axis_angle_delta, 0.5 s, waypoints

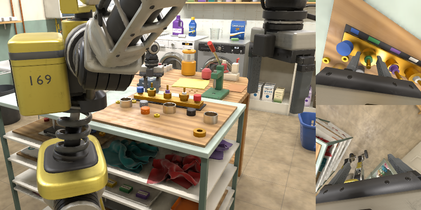R 342 -317 314, 0 0 -100, 0 -100 0, 110. L 388 568 67, 0 0 -100, 84 -54 0, 46. Base. Camera -26 -730 482, 31 89 -34, 95 -33 0

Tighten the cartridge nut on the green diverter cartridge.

right position: 0.0 0.0 0.0
left position: 0.0 0.0 0.0; rotation: 0.00 0.00 -1.00 63.3; gripper: 3.8
base: 0.0 0.0 0.0
